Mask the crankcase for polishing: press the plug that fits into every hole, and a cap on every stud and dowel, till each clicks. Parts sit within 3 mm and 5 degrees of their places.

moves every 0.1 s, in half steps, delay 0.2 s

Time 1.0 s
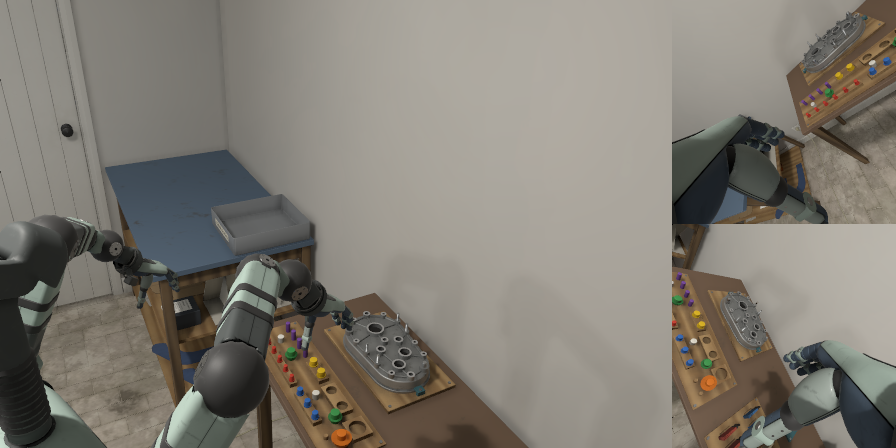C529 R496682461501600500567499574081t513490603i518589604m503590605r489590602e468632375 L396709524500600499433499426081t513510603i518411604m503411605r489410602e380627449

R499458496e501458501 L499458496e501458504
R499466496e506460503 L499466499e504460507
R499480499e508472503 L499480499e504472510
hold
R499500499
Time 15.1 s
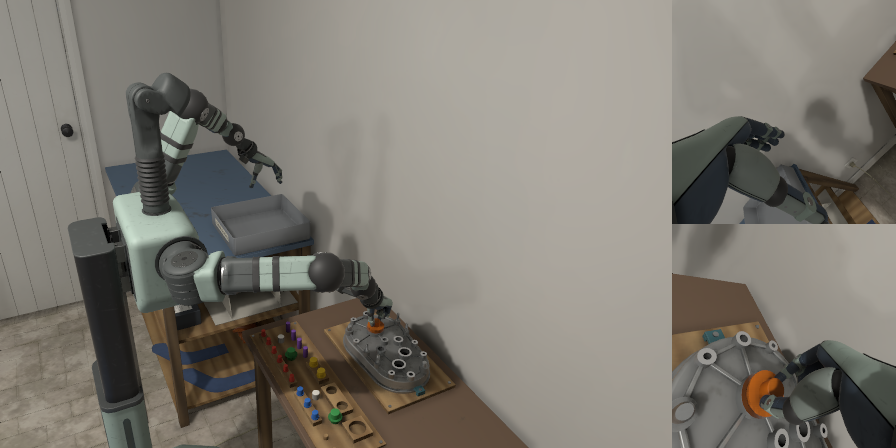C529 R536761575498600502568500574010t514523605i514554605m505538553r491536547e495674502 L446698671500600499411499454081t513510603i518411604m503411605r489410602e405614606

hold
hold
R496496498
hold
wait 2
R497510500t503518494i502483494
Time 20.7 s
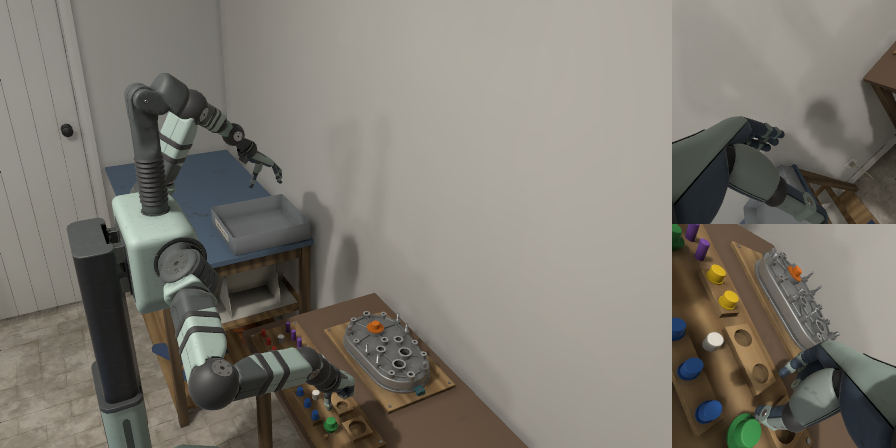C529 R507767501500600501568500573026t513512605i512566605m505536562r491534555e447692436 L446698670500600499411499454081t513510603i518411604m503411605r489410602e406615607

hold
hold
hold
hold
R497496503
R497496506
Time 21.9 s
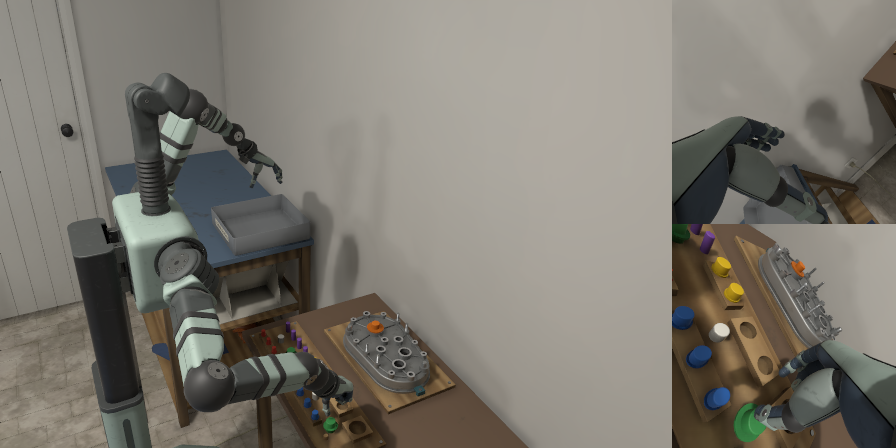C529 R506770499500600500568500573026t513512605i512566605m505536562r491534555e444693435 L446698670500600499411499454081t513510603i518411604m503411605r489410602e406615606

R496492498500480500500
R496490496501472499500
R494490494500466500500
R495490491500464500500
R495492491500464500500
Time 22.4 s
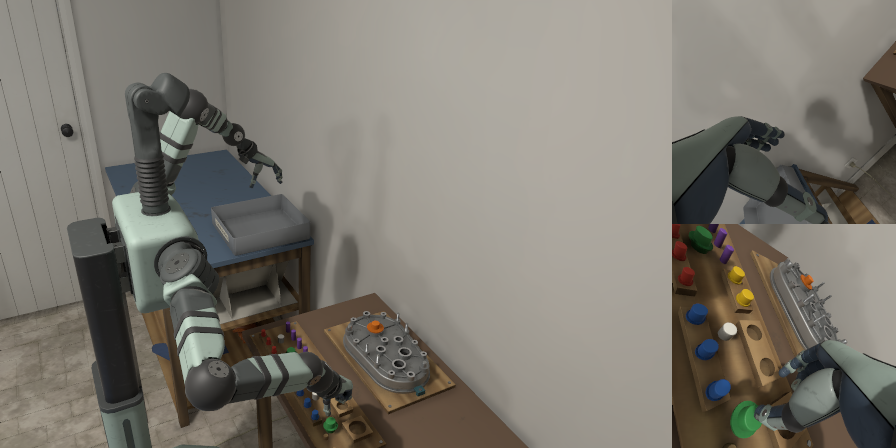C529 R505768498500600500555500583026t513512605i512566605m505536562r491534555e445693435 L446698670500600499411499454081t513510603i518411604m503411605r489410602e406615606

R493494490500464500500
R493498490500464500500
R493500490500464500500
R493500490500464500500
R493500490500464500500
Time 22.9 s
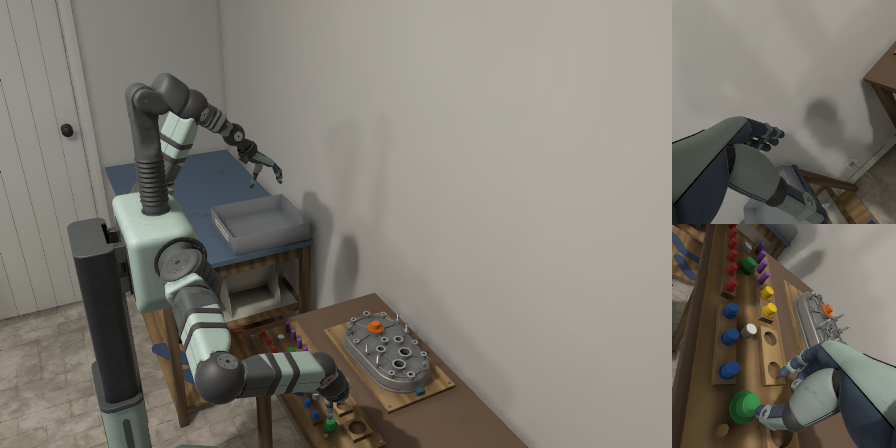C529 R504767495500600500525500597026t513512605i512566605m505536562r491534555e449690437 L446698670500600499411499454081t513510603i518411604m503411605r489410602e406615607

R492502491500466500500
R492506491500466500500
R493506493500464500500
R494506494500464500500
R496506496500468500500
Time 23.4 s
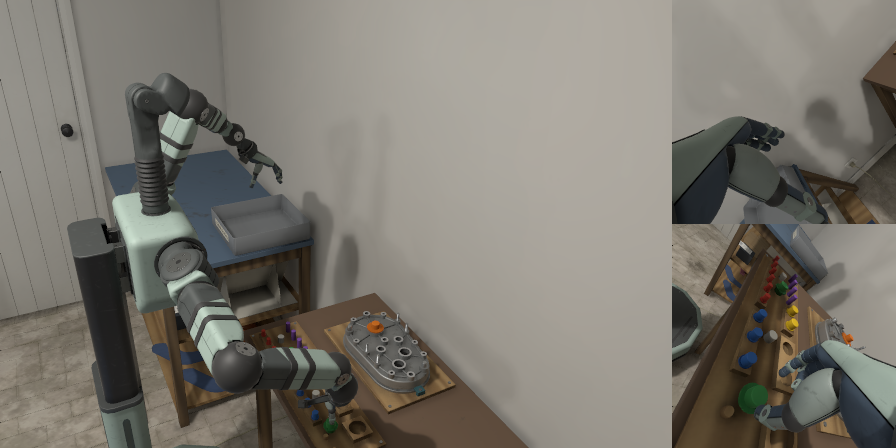C529 R503769493500600500493500600026t513512605i512566605m505536562r491534555e457686440 L446698670500600499411499454081t513510603i518411604m503411605r489410602e406615607

R496506498500476500500
R497504500500484500500
hold
hold
hold
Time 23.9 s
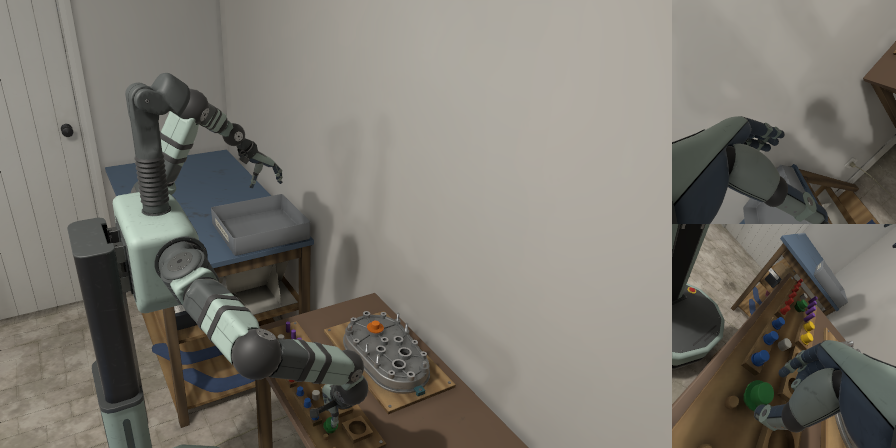C529 R503770492500600500471500596026t513512605i512566605m505536562r491534555e465682445 L446698670500600499411499454081t513510603i518411604m503411605r489410602e406615607

R497510500t500504500i500496500
R499522501t500505500i500495500
R499524501t500505500i500495500
R499518501t500505500i500494500
R497510500t500505500i500494500
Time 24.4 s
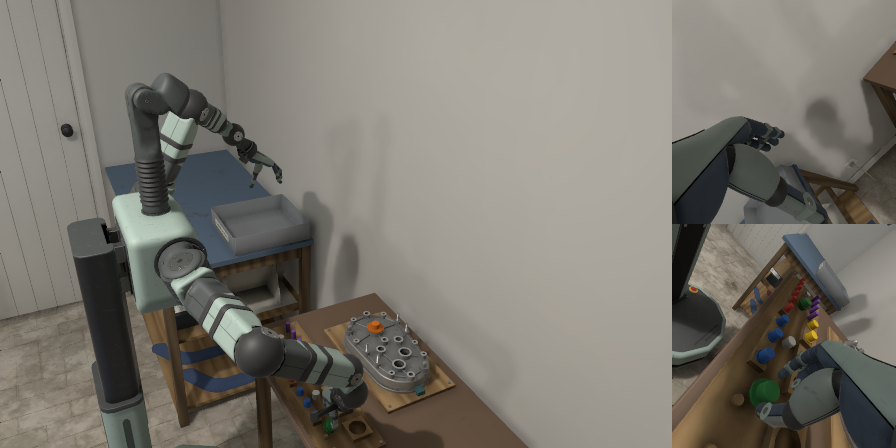C529 R503774492500600500470500595021t513516605i512562605m505536562r491534555e466682446 L446698670500600499411499454081t513510603i518411604m503411605r489410602e405615606

Ri500494500
Rt499505500i500494500
Rt499505500i500494500
Rt500501500i500497500
R499500501t501505498i501495498
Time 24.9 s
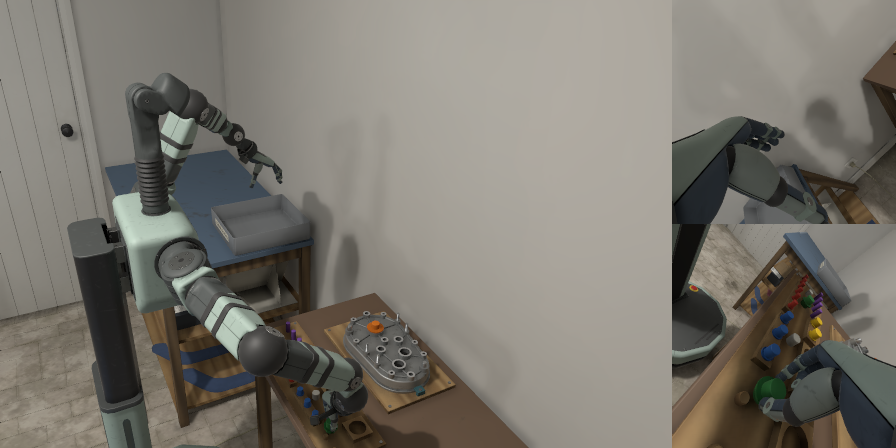C529 R503776492500600500470500596012t513521605i512555606m505536562r491534555e468682447 L446698670500600499411499454081t513510603i518411604m503411605r489410602e405615606

Rt501509497i501491497m500500498r500500498
R497496500t501513496i502489496m500500497
R497478500t501512497r500500497
R499458501i502489496m500500497
R505458509500508500500i502489497m500500497r500500498
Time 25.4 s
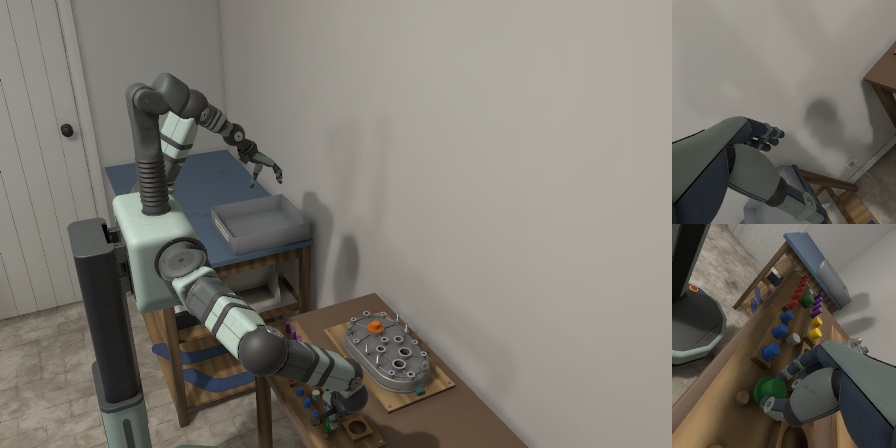C529 R503775492500600500470500596010t513522604i513554605m505536560r491534554e468682447 L446698670500600499411499454081t513510603i518411604m503411605r489410602e405615606

R514468517500516500500r500500498
R525472529500526500500
R536468538500534500500m500500497r500500498
R543468545499536499500
R546472548499536499500r500501498
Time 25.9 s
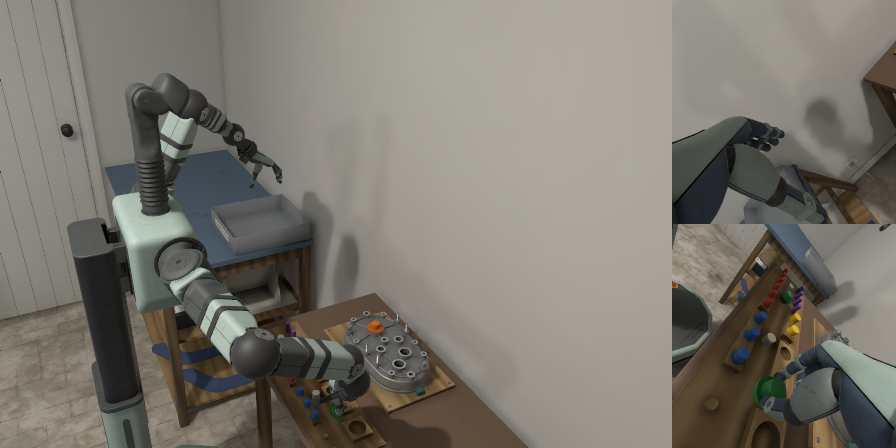C529 R507766496500600500484500599010t513522604i514554605m505536557r491534551e465682445 L446698670500600499411499454081t513510603i518411604m503411605r489410602e405615606

R546476550500538500500
R547480549500538500500t502512497m500501499r500501498
R546482548500536500500
R546482548500536500500
R547484549499538499500
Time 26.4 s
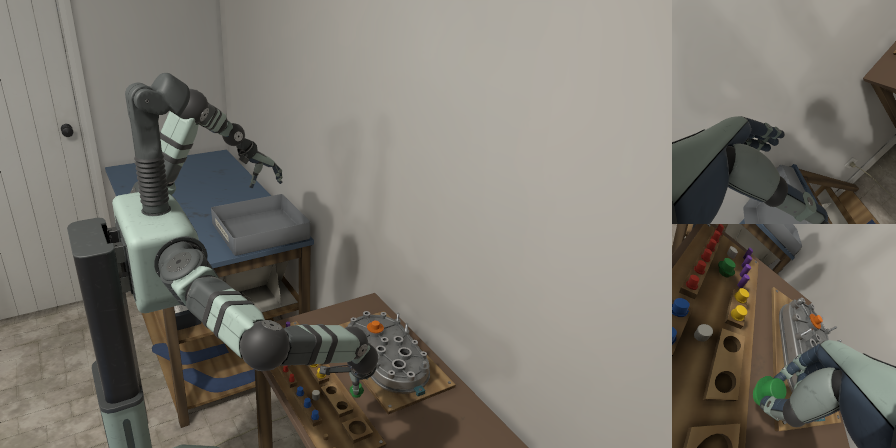C529 R520760509500600500518500598010t513522604i514554605m505537554r491535548e469679448 L446698670500600499411499454081t513510603i518411604m503411605r489410602e406615606

R548484551500538497500m500500499r500501499
R546486550501538499500
R547488549500538500500
R548490551499536499500
R548492551499536499500e538496555
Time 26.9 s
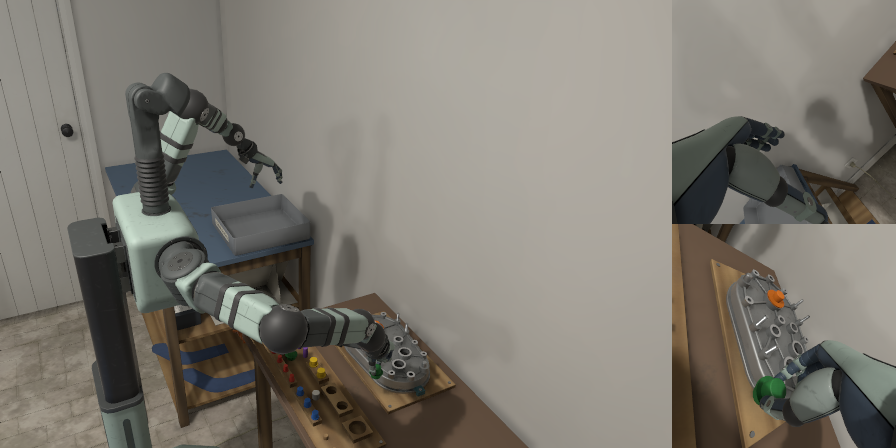C529 R533756522500600500550500587010t513523604i514554605m505537553r491536547e477676455 L446698670500600499411499454081t513510603i518411604m503411605r489410602e405614606

R547498549500538500500e536504555
R543504545500536500500e535504560
R533508537499530499500
R523508527500522497500
R510510513501512499500
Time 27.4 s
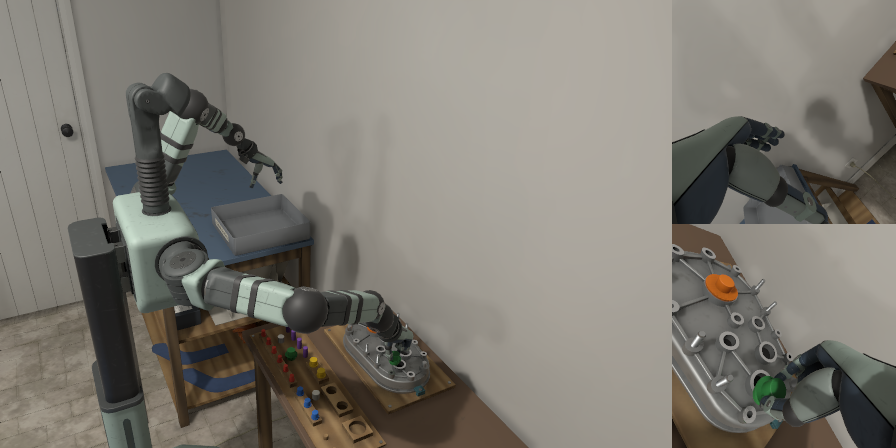C529 R546756534499600500575500566010t513523604i514554605m505537553r491536547e486675469 L446698670500600499411499454081t513510603i518411604m503411605r489410602e405615606

R501512501
R499508499
R497502500
hold
hold
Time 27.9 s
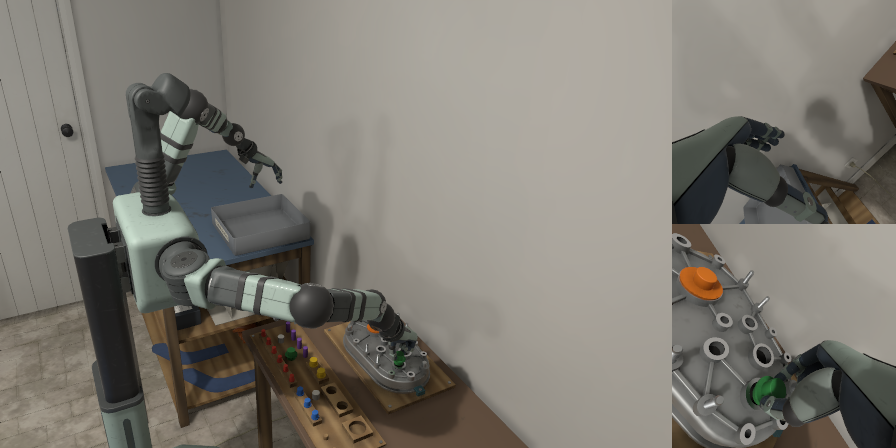C529 R549759536500600501580500560010t513523604i514554605m505537553r491536547e489676475 L446698670500600499411499454081t513510603i518411604m503411605r489410602e405615606

R499500501500500494500
R499502501500500492500
R497504500
R496504501
R496508501
R497510500
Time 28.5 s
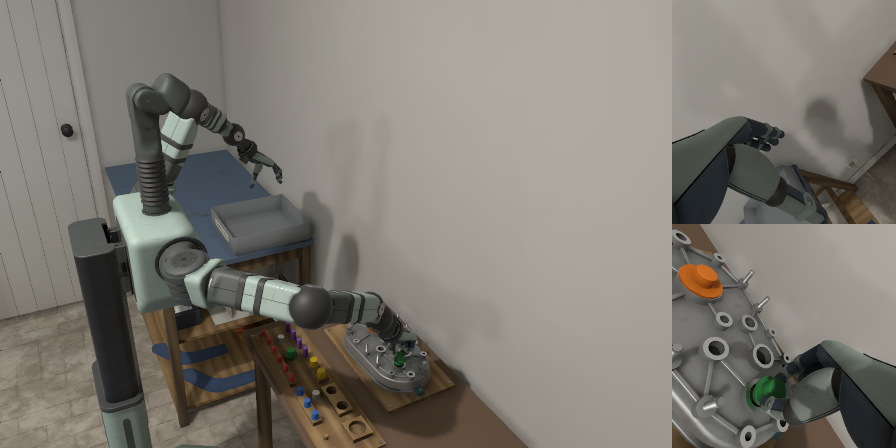C529 R549760537504600501580497560010t513523604i514554605m505537553r491536547e489677474 L446698670500600499411499454081t513510603i518411604m503411605r489410602e405615606

R497508500
hold
hold
hold
R497506500t503517495i502484494
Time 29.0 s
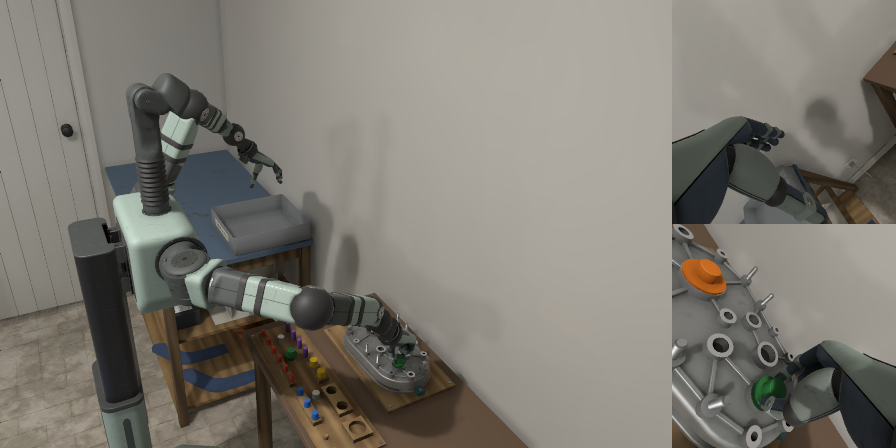C529 R549762537504600501580497560010t513523604i514554605m505537553r491536547e489678475 L446698671500600499411499454081t513510603i518411604m503411605r489410602e405615606

R497516500t503519494i502481493
R496524498t503519494
R494526497i503481493
R494536494
R493542493499500501500t501519494
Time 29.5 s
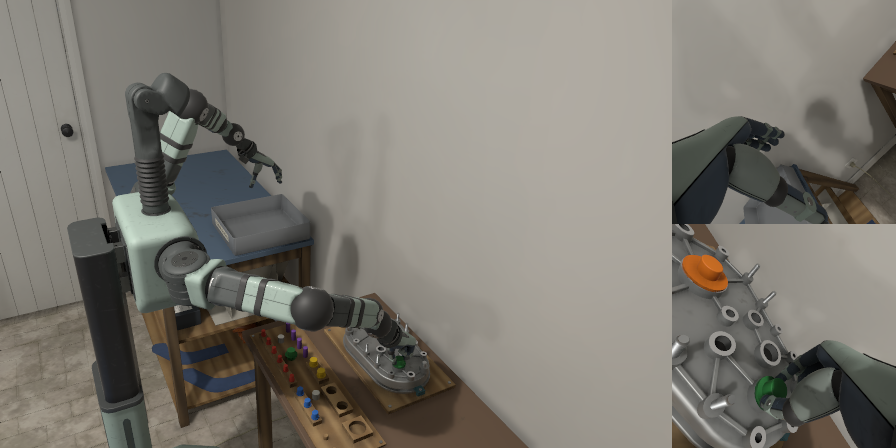C529 R549764537504600501580496560010t514523604i513553605m505537553r491536547e489679475 L446698670500600499411499454081t513510603i518411604m503411605r489410602e405614606

R493544493
R494542494
R496524496
R497506497
R499498499
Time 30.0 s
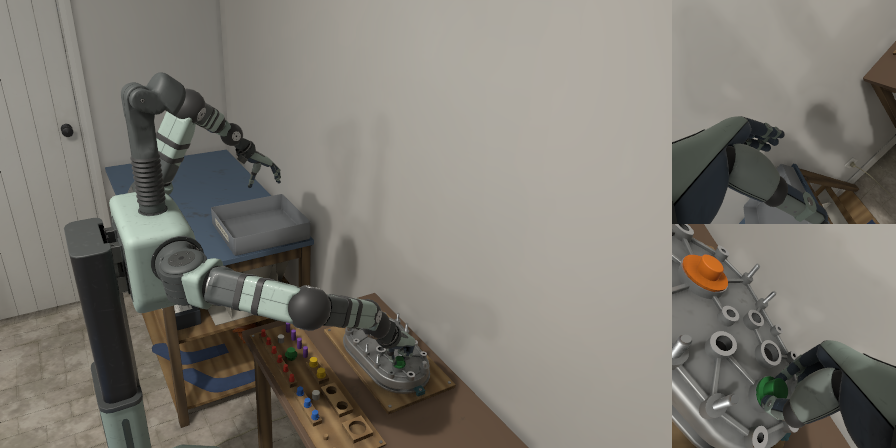C529 R549764537505600502580495560009t513524604i513554605m505537553r491536547e490679476 L445698671500600499411500454081t513510603i518411604m503411605r489410602e406615607

R496496498
R496494498
hold
hold
hold
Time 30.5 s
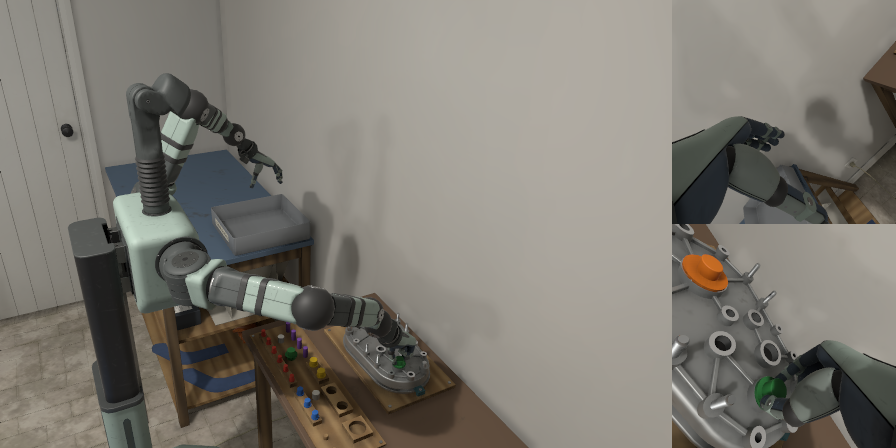C529 R549764537504600501580497560010t513523604i513553605m505537553r491536547e489678475 L446698671500600499411499454081t513510603i518411604m503411605r489410602e405615606

R497498500t501515496i503485495
Rt500505499i501495499
Rt500499500i500501500
hold
Rt500499500
R497496500t500499500i500500499
R497484500t500497500i500502500
R494470500500498500500t500494500i500508500m500499503r500499502
R482462504500492500500t499491500i500511500m500499506r500499504e492492483
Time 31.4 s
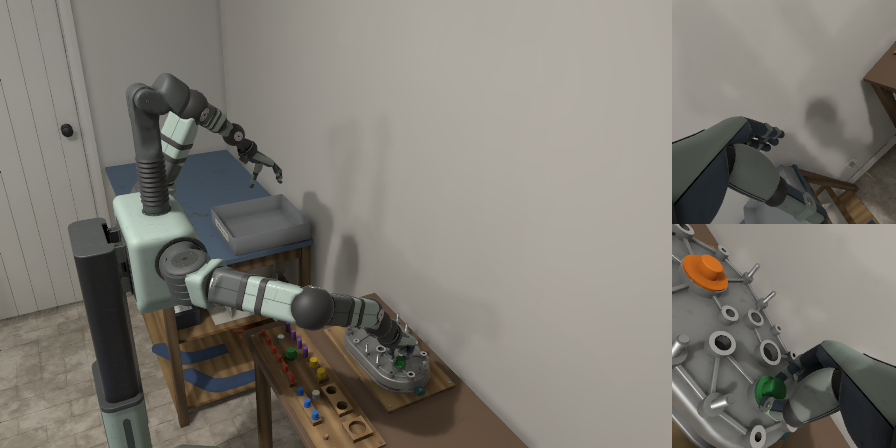C529 R549764537504600501580496560013t514521604i513556605m505537553r491536547e489678475 L446698671500600499411499454081t513510603i518411604m503411605r489410602e405615606

R463460511500486500500t499493500i500508500m500499507r500499504e491486481
R437462516499478501500t499496500m500500505r500499505e485484473
R416462522499470501500m500500504r500499504
R400476526499466501500r500499504
R390494527499464501500
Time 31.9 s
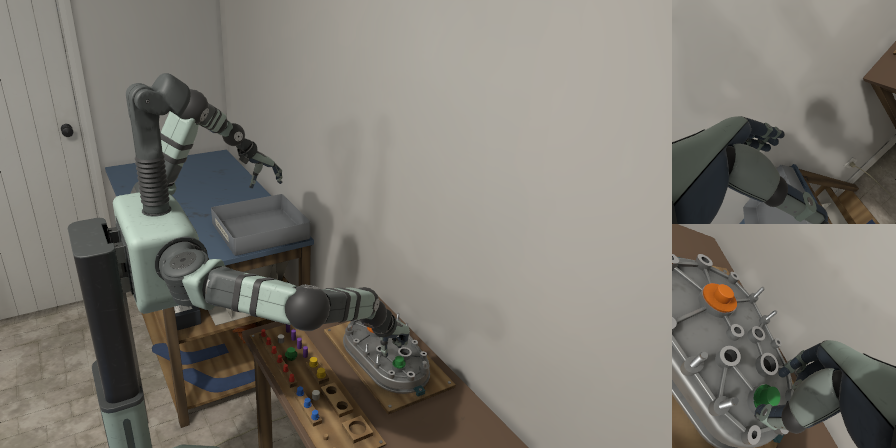C529 R544756538504600501575496566025t513513604i513566605m505536559r491535550e486674470 L446698670500600499411499454081t513510603i518411604m503411605r489410602e405615606

R388508527500466503500
R389516529500466503500m500501501r500500501
R389520529500466503500
R389524529499466501500
R390528527499466501500
